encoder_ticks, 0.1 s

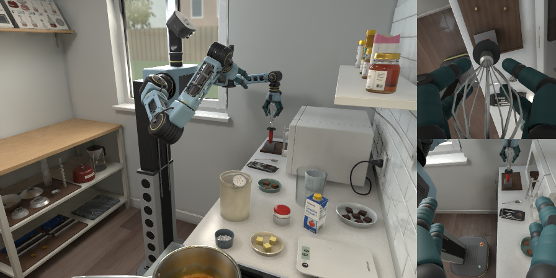R joints 54 47 -15 117 124 -90 71, 364 -106 501, -11 87 -48, 99 6 -12, 112, tips 19 -66 131, 19 66 131, -19 66 131, -19 -66 131. L joints 40 75 -33 97 -101 99 -2, 443 446 234, 0 0 -100, 96 -29 0, 35, tips 19 26 131, 19 -26 131, -19 -26 131, -19 25 131. Torso joints 889. Base. Camera 738 -1212 650, -37 87 -33, 92 39 -1
2661,2578,1876,3377,3457,1025,2853,112,19,-66,131,19,66,131,-19,66,131,-19,-66,131,2499,2902,1672,3152,903,3172,2025,35,19,26,131,19,-26,131,-19,-26,131,-19,25,131,889,0,0,2048

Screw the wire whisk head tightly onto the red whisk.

2662,2578,1876,3376,3457,1025,2853,112,19,-66,131,19,66,131,-19,66,131,-19,-66,131,2492,2894,1684,3149,892,3182,2445,35,19,25,130,19,-25,131,-19,-26,131,-19,25,131,889,0,0,2048
